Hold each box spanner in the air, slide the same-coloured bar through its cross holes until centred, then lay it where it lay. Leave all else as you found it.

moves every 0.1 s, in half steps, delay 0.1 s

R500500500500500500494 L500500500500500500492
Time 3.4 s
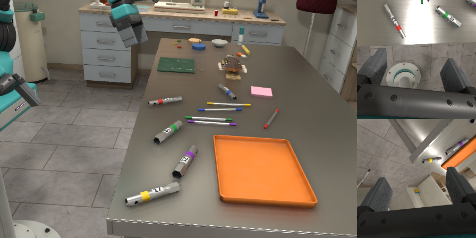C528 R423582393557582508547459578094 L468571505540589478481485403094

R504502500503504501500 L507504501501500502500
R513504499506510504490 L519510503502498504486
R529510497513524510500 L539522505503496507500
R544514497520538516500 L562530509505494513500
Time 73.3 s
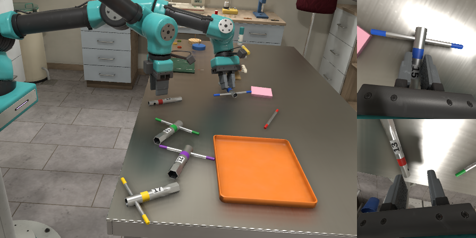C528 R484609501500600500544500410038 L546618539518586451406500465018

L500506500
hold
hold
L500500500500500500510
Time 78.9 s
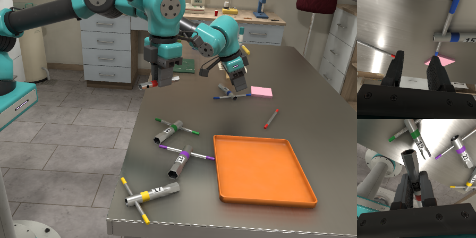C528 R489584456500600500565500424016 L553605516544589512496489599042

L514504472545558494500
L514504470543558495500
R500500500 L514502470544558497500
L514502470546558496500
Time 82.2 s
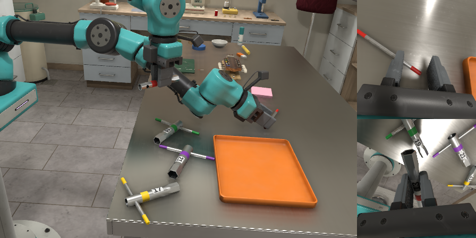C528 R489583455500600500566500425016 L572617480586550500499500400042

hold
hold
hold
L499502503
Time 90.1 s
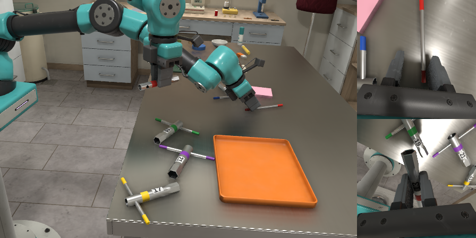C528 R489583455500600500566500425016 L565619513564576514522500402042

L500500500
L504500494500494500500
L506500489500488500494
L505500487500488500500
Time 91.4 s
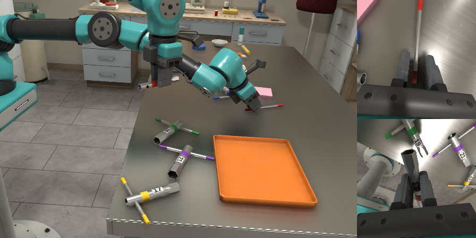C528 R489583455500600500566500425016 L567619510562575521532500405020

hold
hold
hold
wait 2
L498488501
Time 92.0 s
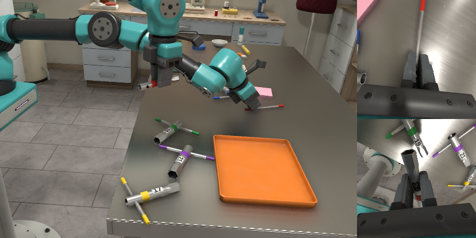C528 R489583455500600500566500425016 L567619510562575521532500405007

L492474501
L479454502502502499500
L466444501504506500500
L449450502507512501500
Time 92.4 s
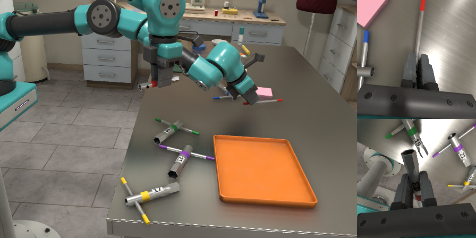C528 R489583455500600500566500425016 L563612511563575522531501405007

L437466500508518503500
L424472499512524504500
L410476497517528504500
L399476497517532504500
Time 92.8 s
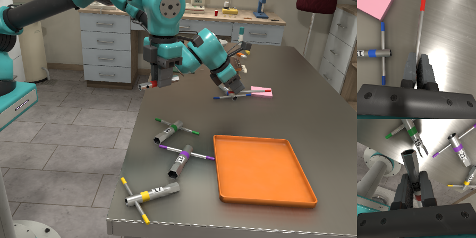C528 R489583455500600500566500425016 L546603510565574518514512402007

L397478498519534503500
L398478499519532503500
L399478497518532501500
L399476497519532499500
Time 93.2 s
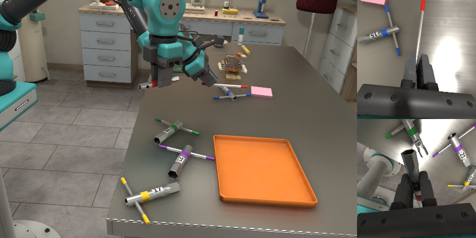C528 R489583455500600500566500425016 L526599509568573512492524403007

L402478498518532497500
R502500504 L401476496518534497500
R504500509498500501500 L401476496518534497500
R507504523497500503500 L402476498519532494500
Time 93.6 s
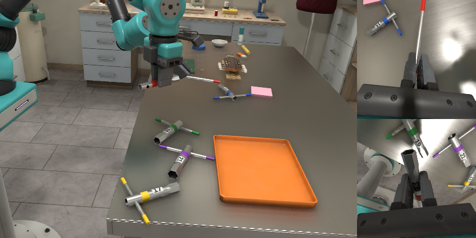C528 R489583455500600500566500425016 L503593508572569505470537412007

R512510545494498507500 L401476496518532492500
R519514561491498510500 L401476496516534491500
R523514571489498511500 L401476496515534489500
R523516575489498511500 L406476494515532489500
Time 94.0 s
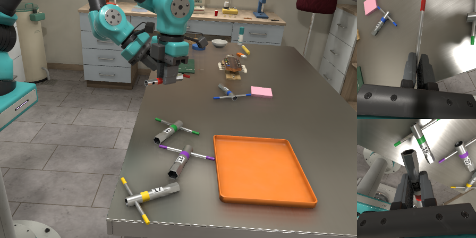C528 R492586466494600495566500425016 L481588507576565495453551428007

R523518575489498511500 L414478491513530490500
R521516565491498510500 L435482484511526491500
R516512554492500508500 L467486477508518492500
R509506533495500504500 L495492474505510496500
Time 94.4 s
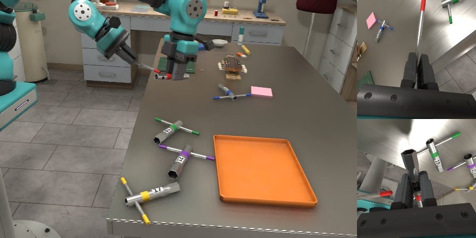C528 R497589481486598487568500426016 L464584504579560485443561444007

R504504516 L510498478
L512500486
hold
hold
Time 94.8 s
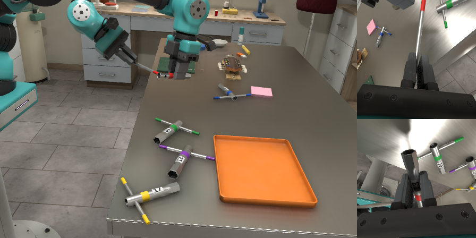C528 R498590484485598486568500426016 L465583501579559484442562447007

hold
R496502506
R492504512500498500500
R490502513
R493500509
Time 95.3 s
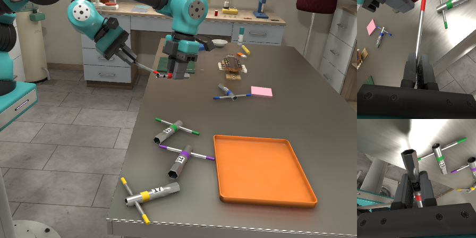C528 R496590486485598486568500427016 L465583501579559484442562447007

R494500507
R494500507
R498500505
R502500504
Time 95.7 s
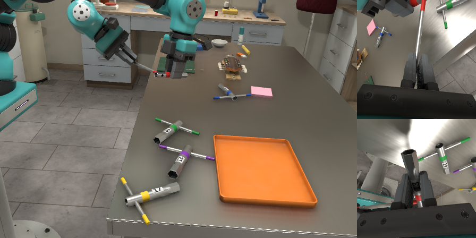C528 R495590487485598486568500427016 L465583501579559484443562447007

R499500498
R494498496
R497500497
R501502502 L502500499
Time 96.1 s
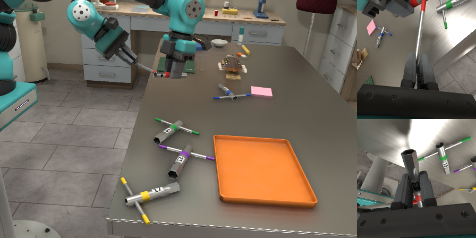C528 R495590487485598486568500427016 L465583500579559483442562447007

R502500504
R500494504
R497496503
R497500503
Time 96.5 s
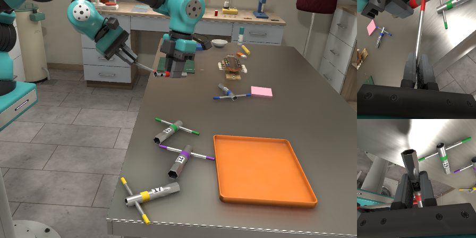C528 R495590488485598486568500427016 L465583500579559484443562446007

hold
R498502501
hold
hold
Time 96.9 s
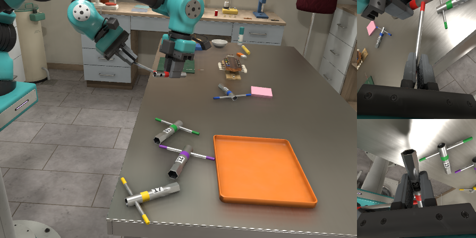C528 R494591488485598486568500427016 L465583500579559484443562447007

L503498497
L508500492
L515500485
L521500478
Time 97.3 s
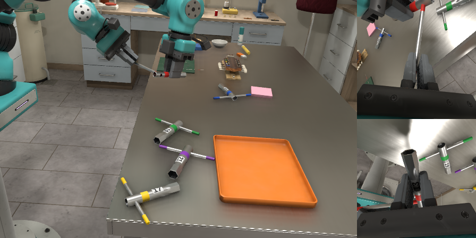C528 R494591488485598486568500427016 L467583499579559484443562447007

L526500469
L533500465
L536500461
R500498500 L533500465
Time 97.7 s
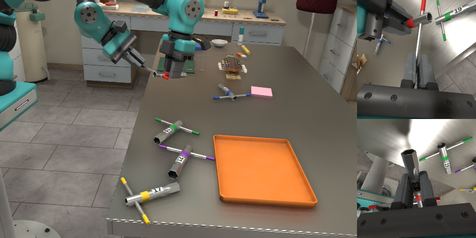C528 R494591488485598486568500427016 L474583491579559484442562447007

L527500471
L519500479
L510500487
L503500497
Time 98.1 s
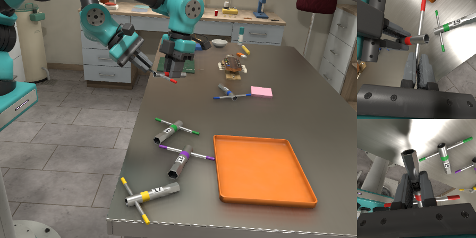C528 R494590488485598486568500427016 L479583486579559484443562446007

hold
hold
L500500500500500500511
hold
hold
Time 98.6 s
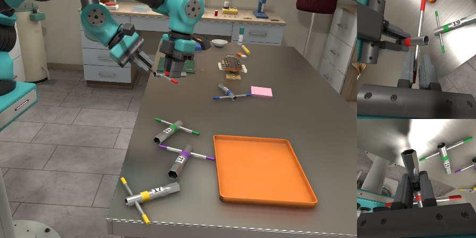C528 R494590488485598486568500427016 L479583486579559484443562447018

hold
L497500503
L489500511
L477500527500500500509
L462500544498500501500
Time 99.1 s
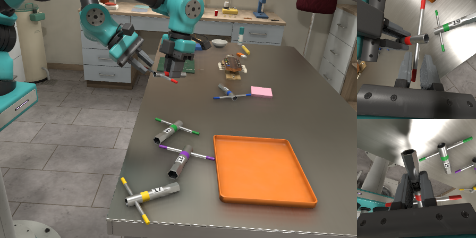C528 R494590488485598486568500427016 L478583487579559484443562447018

L454500556493492503511
L454500565483480507500
R500504506 L461500566472468510500
R498514516504504498500 L470500567458454513500
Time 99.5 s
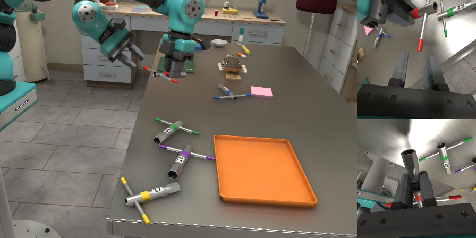C528 R494590488485598486568500427016 L467583501579560486447555435030

R495530535506510493500 L475500565452446516505
R493548555508518488500 L478500561450444515500
R491560571510522487500 L481500558451444512500
R489566576511524485500 L482502555451442512500
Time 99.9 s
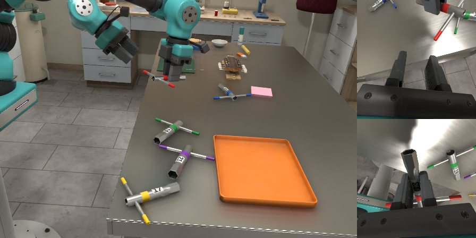C528 R493597496489599491562500422016 L462583513576564493470525408035

R490570569511522485500 L483502553451442512505
R493570555508518488500 L487500547452442509500
R496568536505512491500 L489500541452440509500
R497562519502506495500 L489500537451440507500
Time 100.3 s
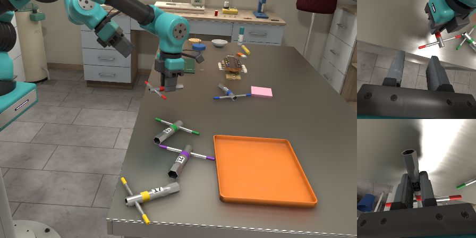C528 R491614511499600499548500412016 L459583526572570501519482403040

R500548506 L491500534453440507505
R500530500 L493500531455440506500
R500514500 L495500528454440504500
R500504500 L495500528454438504500
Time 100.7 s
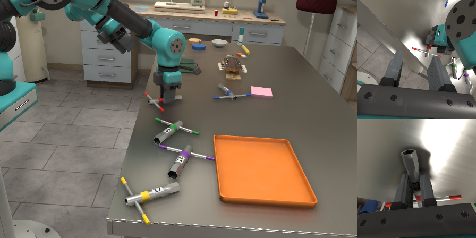C528 R491623513500600500546499411016 L457583532567574506554456428045

L495500528456438503504
L496500526456438503500
L496500526456438503503
L496500526458438503500
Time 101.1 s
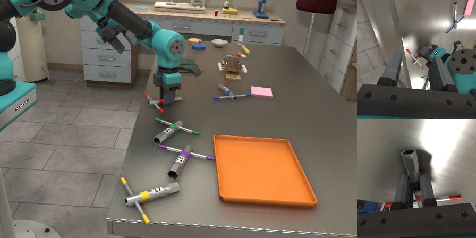C528 R491623513500600500546500411016 L456583538561578509578441479049

L496500526457436501500
L497500523457436501500
L497500523460436502505
L497500523460436502500
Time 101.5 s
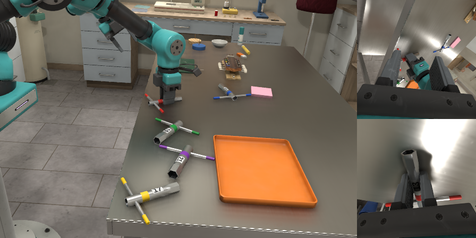C528 R491623513500600500546500411016 L455583544555583511575445537052

L496498521459436500500
R500500500 L496498521461434499500
L499500522461434501503
L500500522461434501500
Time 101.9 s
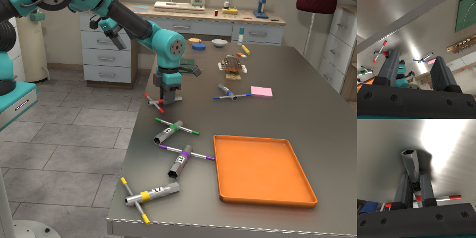C528 R491623513500600500546499411016 L454583549550586510544464582057

L500500520461434501500
L497500519463434500500
L497500519463432500500
L499498518463432500500
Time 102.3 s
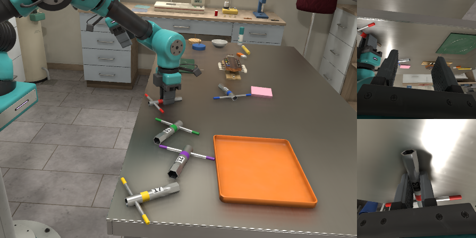C528 R491623513500600500546499411016 L454583554544589508490496599060

L501498519464432502500
L501500517464434502500
L499500518466434501500
L499500518466432501500
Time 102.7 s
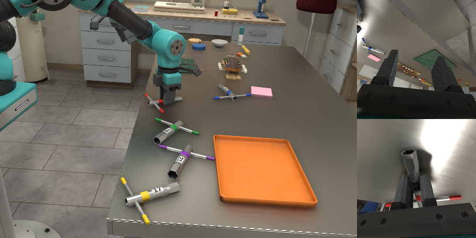C528 R491623513500600500546500411016 L454583557540591505448519583060

L500500515466432501500
L500498515466432501500
L501498517465432504500
L501498517465432504500
